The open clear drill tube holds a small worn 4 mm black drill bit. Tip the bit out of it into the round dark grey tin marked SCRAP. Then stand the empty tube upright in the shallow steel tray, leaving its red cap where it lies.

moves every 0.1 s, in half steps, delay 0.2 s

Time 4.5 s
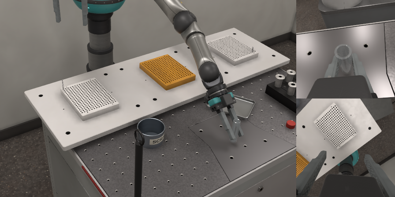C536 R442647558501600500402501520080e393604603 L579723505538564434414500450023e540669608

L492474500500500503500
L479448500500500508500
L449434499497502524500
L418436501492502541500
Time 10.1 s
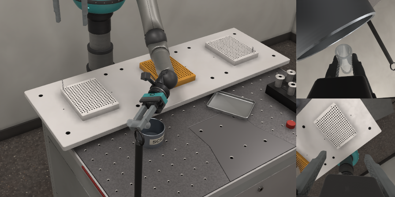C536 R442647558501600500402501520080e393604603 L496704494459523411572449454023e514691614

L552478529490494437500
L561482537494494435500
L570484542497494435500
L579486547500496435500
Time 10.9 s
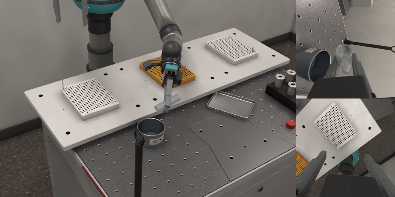C536 R442647558501600500402501520080e393604603 L524697511494539408499408461023e532690631

L599502566516504438500e572454552
L599506566518506438500e569446555
L601510568523506440500e563440552
L599516566526508442500
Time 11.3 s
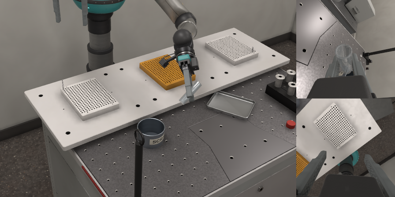C536 R442647558501600500402501520080e393604603 L545697526512548413457424452023e548681643

L595518565527510444500
L591524564532512445500
L588528561536514446500
L582536556539516449500
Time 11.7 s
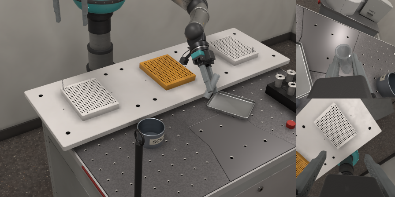C536 R442647558501600500402501520080e393604603 L565701540528557422428459444023e558668653

L573542551538516456500e523450510
L560550544526510472500e510472512
L547554535511504488500e499498516
L531552523
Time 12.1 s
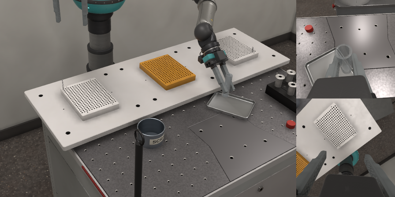C536 R442647558501600500402501520080e393604603 L581710551539564434415498448023e562658657

L515542511
L503524503500500500500
hold
hold
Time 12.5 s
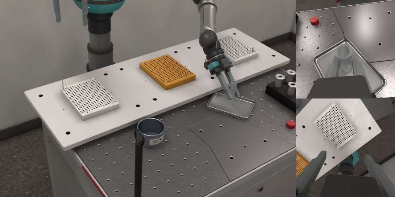C536 R442648558501600500402501520080e393604603 L585719554539564434414500448023e561661658

hold
L501502499
L501506499
L500510500
L499512501
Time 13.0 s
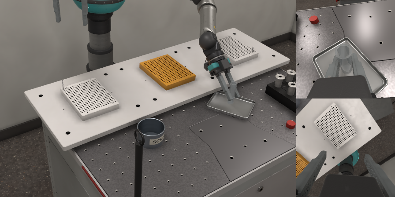C536 R442647558501600500402501520080e393604603 L585719554539564434414500448023e561661658

L500510500
L500508500
L500506500
L500506500
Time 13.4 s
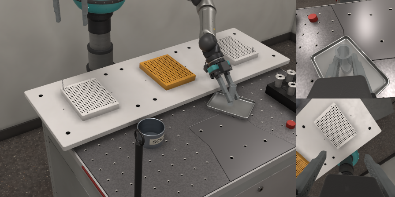C536 R442647558501600500402501520080e393604603 L585721554539564434414500448023e560663658

L500506500
L500506500
L500500500
hold
